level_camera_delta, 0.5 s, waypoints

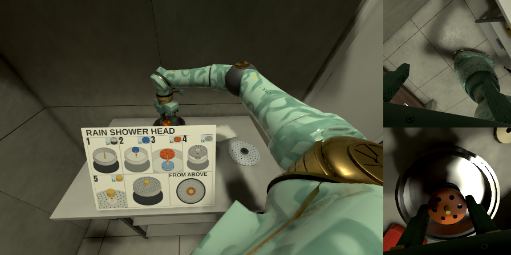R -111 418 505, 0 100 -1, 79 -1 -61, 55. L -469 194 -132, 0 100 0, 76 0 66, 110. Base. Head -41 42. Camera 544, 0 67 74, 100 0 0

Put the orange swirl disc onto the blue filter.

R500509500500500500486 L500500500 B500500500
